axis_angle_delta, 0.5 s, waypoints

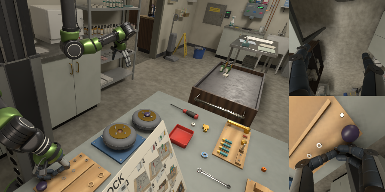R 396 -218 10, 0 0 -100, -71 -71 0, 0, tips 0 -9 129, 12 10 131, -12 4 130. L 167 550 193, 4 13 -99, -98 17 -1, 126, tips 0 75 145, 12 -74 147, -12 -74 147. Base. Camera 837 -486 648, -35 79 -50, 88 46 12

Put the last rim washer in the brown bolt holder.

right position: 0.0 0.0 -0.2; rotation: -0.44 -0.63 0.64 0.3; gripper: 0.4; thumb: 0.0 -0.3 0.0; index: 0.0 0.3 0.0; middle: 0.0 0.3 0.0
left position: 0.0 0.0 0.0
base: 0.0 0.0 0.0
